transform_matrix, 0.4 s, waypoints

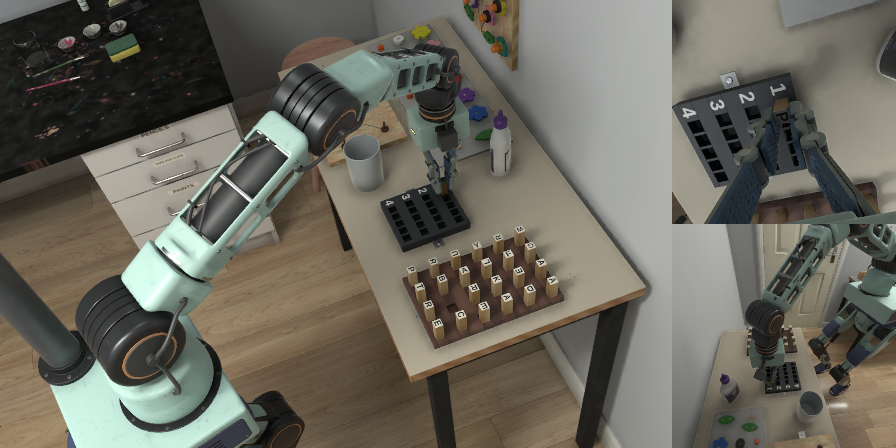R 640 174 55, -1 0 -100, 97 -26 -1, 13. Base. Camera 94 -621 1126, 23 60 -76, 83 -54 -17
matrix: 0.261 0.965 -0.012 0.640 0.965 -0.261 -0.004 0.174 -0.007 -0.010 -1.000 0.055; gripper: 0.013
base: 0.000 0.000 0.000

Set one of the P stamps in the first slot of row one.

matrix: 0.261 0.965 -0.011 0.640 0.965 -0.261 -0.004 0.174 -0.007 -0.010 -1.000 0.054; gripper: 0.028
